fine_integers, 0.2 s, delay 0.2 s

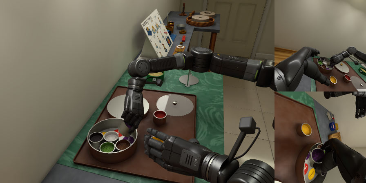R 636 -116 92, 42 7 -90, -30 95 -6, 34, tips 16 13 124, 14 79 125, 6 44 64, -10 43 56, -22 41 51. L 500 121 260, 13 -86 -50, -97 0 -24, 96, tips 15 12 123, 21 -106 124, 4 -106 125, -13 -107 122, -28 -104 102. Camera 565 547 676, 4 -84 -54, -100 -5 -1
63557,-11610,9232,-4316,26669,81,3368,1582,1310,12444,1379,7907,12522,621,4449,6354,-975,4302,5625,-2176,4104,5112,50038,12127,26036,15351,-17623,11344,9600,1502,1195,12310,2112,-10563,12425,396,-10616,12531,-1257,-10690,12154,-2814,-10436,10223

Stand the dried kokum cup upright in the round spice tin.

63539,-11581,12412,-4317,26676,82,1908,1537,3377,12093,1693,5864,12166,621,4549,6254,-986,4269,5609,-2174,4200,5114,50063,12135,26011,15353,-17635,11345,9600,1501,1194,12310,2112,-10562,12425,396,-10616,12531,-1257,-10690,12154,-2815,-10435,10223
